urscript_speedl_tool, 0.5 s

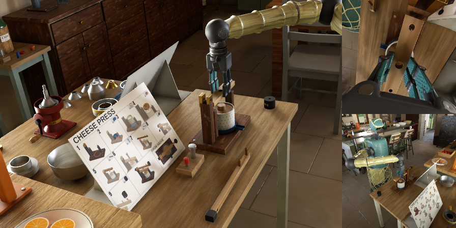R 112 730 1487, 0 100 -1, -87 0 50, 35. Camera 1681, -5 48 88, 99 11 0

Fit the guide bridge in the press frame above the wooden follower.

speedl(in_tool([0.000, 0.003, 0.012, 0.00, 0.00, 0.00]), a=5)
rq_move(200)
